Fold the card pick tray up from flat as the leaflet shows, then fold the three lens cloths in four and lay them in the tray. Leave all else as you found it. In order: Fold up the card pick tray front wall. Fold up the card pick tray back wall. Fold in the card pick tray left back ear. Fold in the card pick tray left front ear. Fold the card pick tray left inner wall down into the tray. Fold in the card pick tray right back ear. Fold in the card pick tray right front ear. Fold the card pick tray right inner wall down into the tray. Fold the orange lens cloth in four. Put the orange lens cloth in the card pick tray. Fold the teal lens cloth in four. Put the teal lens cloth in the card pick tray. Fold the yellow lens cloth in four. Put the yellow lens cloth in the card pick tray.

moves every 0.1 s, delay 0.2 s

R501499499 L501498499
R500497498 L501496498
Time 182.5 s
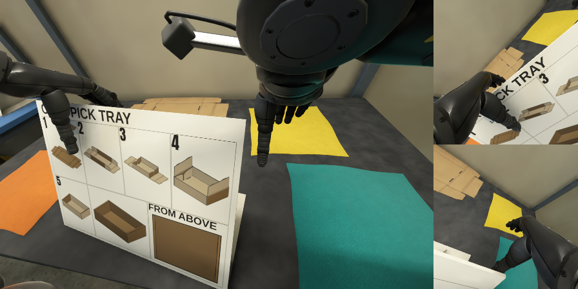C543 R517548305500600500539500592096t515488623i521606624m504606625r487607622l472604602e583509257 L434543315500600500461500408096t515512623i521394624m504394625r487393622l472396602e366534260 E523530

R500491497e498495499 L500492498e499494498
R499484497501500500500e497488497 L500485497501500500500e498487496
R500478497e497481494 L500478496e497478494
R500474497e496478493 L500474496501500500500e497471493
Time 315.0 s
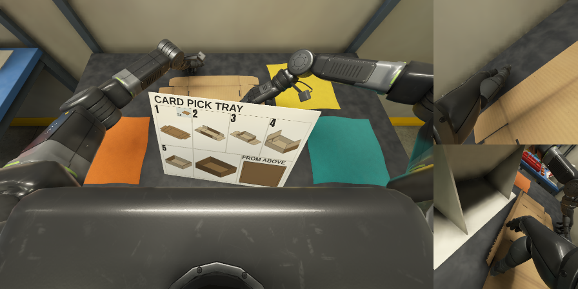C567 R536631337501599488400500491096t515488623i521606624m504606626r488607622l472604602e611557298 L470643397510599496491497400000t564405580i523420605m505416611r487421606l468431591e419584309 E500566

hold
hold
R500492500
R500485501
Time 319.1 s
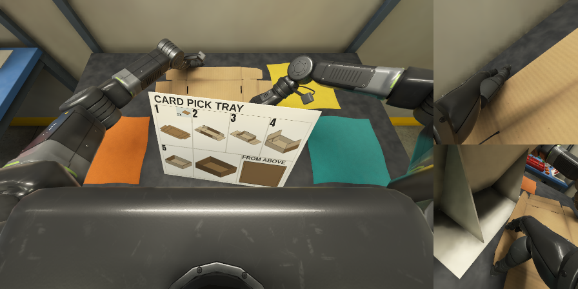C567 R537632327502596471400500491096t515488623i520598626m504606626r488607622l472604602e612558297 L470642397511599496491497400000t564405580i523420605m505416611r487421606l468431591e419584309 E500566

hold
Ri500498501
hold
Ri501498500
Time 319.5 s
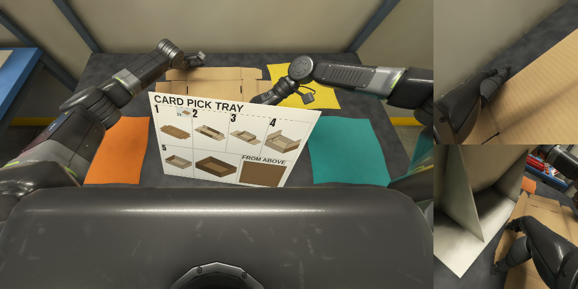C567 R537632327502596471400500491096t515488623i520598626m504606626r488607622l472604602e612558297 L470642397511599496491497400000t564405580i523420605m505416611r487421606l468431591e419584309 E500566

Ri501499500 L500499497
Ri501500500 L500499492
R500498499i500501500 L500499489e491499497
Ri500501499 L499499487e490499496
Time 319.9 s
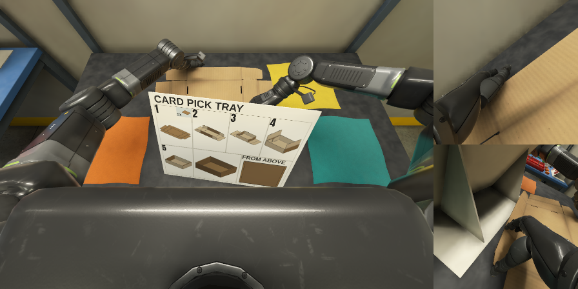C567 R538632327502596471400500492096t515488623i521597626m504606626r488607622l472604602e612558297 L470642397511599496491497400000t564405580i523420605m505416611r487421606l468431591e419584309 E500566

R500497499i500501499 L499498488
R500498499499500499500i500502499 L500499487
R500498499i500501500 L500499490
L499499494
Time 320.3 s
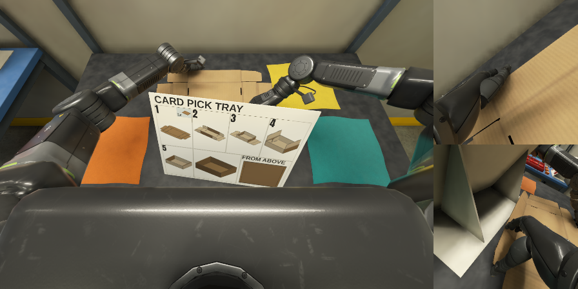C567 R538632327502596471400500491096t515488623i521599626m504606626r488607622l472604602e612558297 L470643392510599496491497400000t564405580i523420605m505416611r487421606l468431591e415585307 E500566

Ri500498501 L500499496
L500499495
L500499493
Ri499498500 L499499492
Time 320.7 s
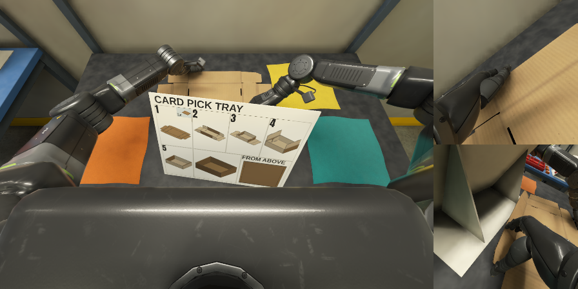C567 R538632327503595470400500492096t515488623i521599626m504606626r488607622l472604602e612558297 L470643390511599496491497400000t564405580i523420605m505416611r487421606l468431591e413585306 E500566

L499499492
L500498492
L500498494
Ri500498501 L500499496
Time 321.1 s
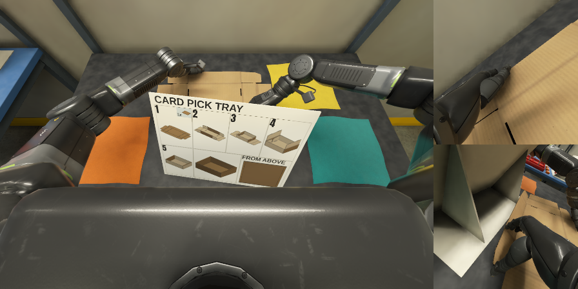C567 R538632327503595470400500491096t515488623i521598626m504606626r488607622l472604602e612558297 L470643388511599496491497400000t564404580i523420605m505416611r487421606l468431591e412586305 E500566

Ri500497501
Ri500498501
Ri499499500
hold
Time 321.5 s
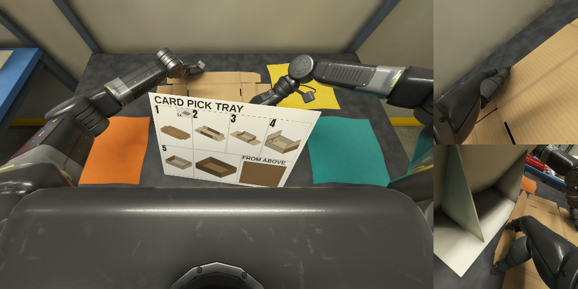C567 R538632327502595470400500491096t515488623i521597627m504606626r488607622l472604602e612558297 L470643387511599495491496400000t564404580i523420605m505416611r487421606l468431591e411586304 E500566

R500498499i499500500
R501496500501500500500i499501500
R501495500 Lt501500500
R501494500i500501499
R500492502i500501499
R500489504i501503499 Lt499500500
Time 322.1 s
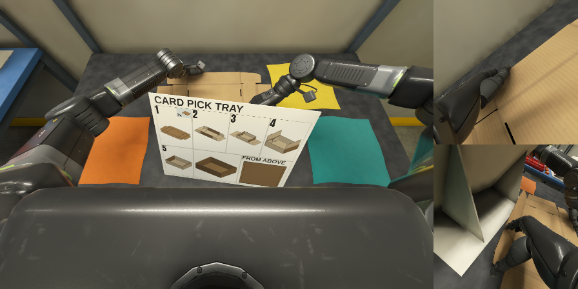C567 R538631327502596471400500491096t515488623i520598626m504606626r488607622l472604602e612558296 L470643386511599495491496400000t564405580i523420605m505416611r487421606l468431591e411586304 E500566

R499487505i501506499
R497487507501500500500i501506499
R489486514504501500500 L500498498
R480486522507502500500e487492514
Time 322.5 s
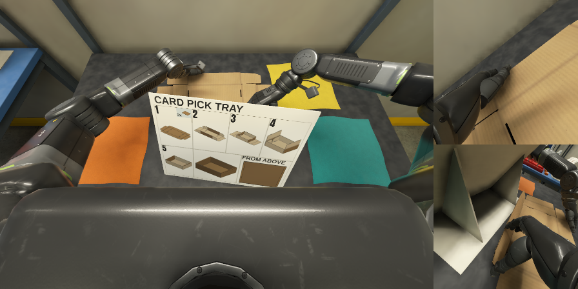C567 R538628329502596471400500491096t515488623i521602625m504606626r488607622l472604602e612557297 L470643386511599495491496400000t564404580i523420605m505416611r487421606l468431591e411586304 E500566

R474485528509503500500e483491517 L499499497
R471487530509504500500e482491517 L499499497
R465497527511505500500 L499499497
R458508523512506499500
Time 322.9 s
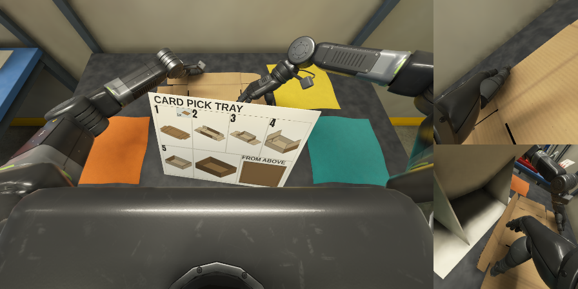C567 R532623337502598478400500494096t515488623i521605624m504606626r488607622l472604602e608554301 L470642386511599496491497400000t564405580i523420605m505416611r487421606l468431591e410586304 E500566

R453516521512507499500
R452517521512507499500e465501522
R452518521513507498500
R455517520513507498500
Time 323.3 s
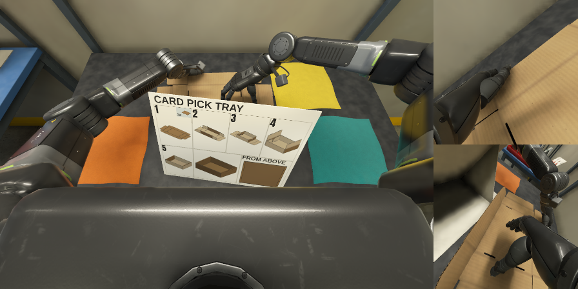C567 R517624347502600492400502501096t515488623i521605624m504606626r488607622l472604602e599553308 L470642385511599496491497400000t564405580i523420605m505416611r487421606l468431591e410586304 E500566

R469520512509504499500
R487521505
R499515500
hold
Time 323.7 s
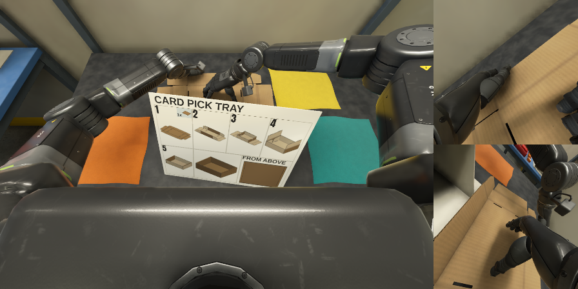C567 R501631355504600506401503510096t515488623i521605624m504606626r488607622l472604602e585554315 L470643385511599496491496400000t564405580i523420605m505416611r487421606l468431591e410586304 E500566

hold
hold
R500500499
R501504499
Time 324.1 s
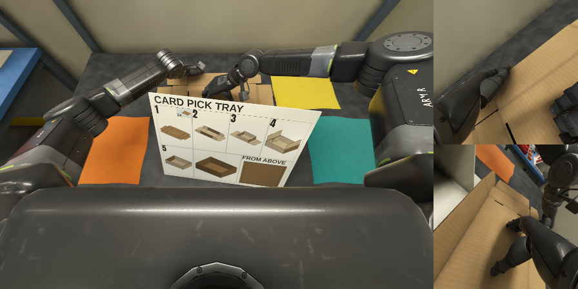C567 R501635356504600507401503510096t515488623i521605624m504606626r488607622l472604602e584556315 L470642385511599496491497400000t564405580i523420605m505416611r487421606l468431591e410586304 E500566

R501508499
R501511499
R501511498500501500500m501499500
R502511498
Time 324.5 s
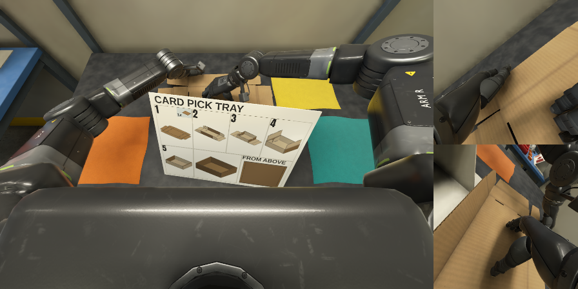C567 R501637356503600507401502510096t515488623i521605624m503607625r488607622l472604602e584557315 L470643385511599495491496400000t564405580i523419605m505416611r487421606l468431591e410586304 E500566

R502512498
R502513498
R502514498
R503514498 Li500501499l500500499
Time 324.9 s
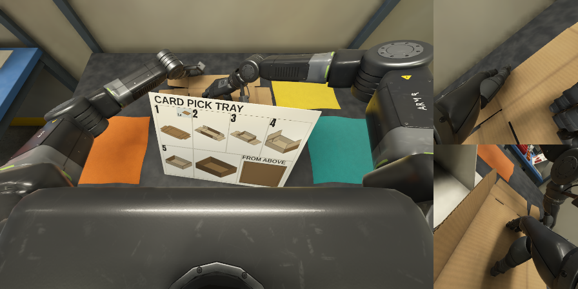C567 R501639356501600508401500511096t515488623i521605624m504607624r488607622l472604602e585560315 L470643385511599495491496400000t564405580i523419606m505416611r487421606l468432591e410587304 E500566

R503514498m500499502 Lm499500501
R503514497
Ri500501500 Li500501498
R503514497
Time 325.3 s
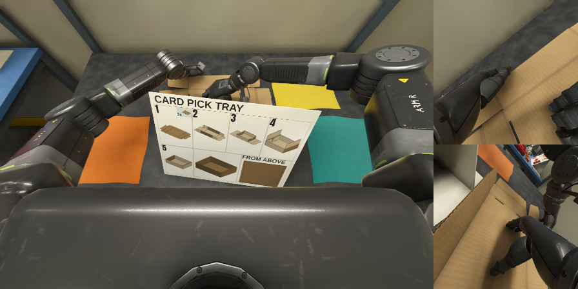C567 R500640357499600509401498511096t515487623i521605624m505607624r488607622l472604602e585561315 L470643386511599495491496400000t564405580i523419606m505416611r487421606l468431591e410587304 E500566

R503515497m499500503
Lm501500500
Li501501498
hold
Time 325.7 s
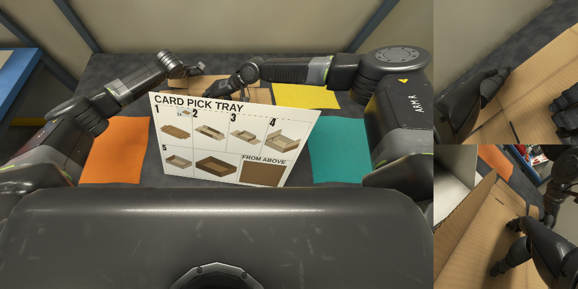C567 R500640357499600509401498511096t515487623i521606624m505606624r488607622l472604602e585562315 L470643386511599495491496400000t564405580i523420605m504416611r487421606l468431591e410587305 E500566

Rt500501500 Ll501500500
hold
Rt500502501m498500503
hold
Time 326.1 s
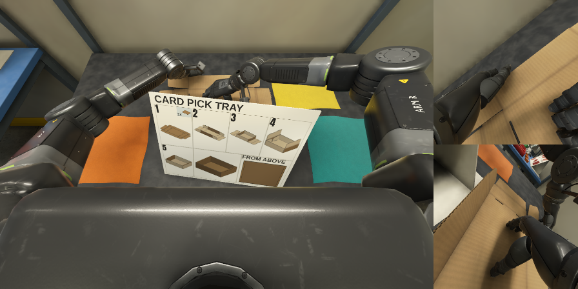C567 R500640357499600509401498511096t515487623i521606624m505606625r488607622l472604602e585562315 L470643386511599495491496400000t564405580i524420605m505416611r487421606l469431591e410587305 E500566

hold
Li500501499l500501500
hold
Rt500502501m498501502
Ll499500499
Li499501499
L500496500
Rm498501501 L500494499
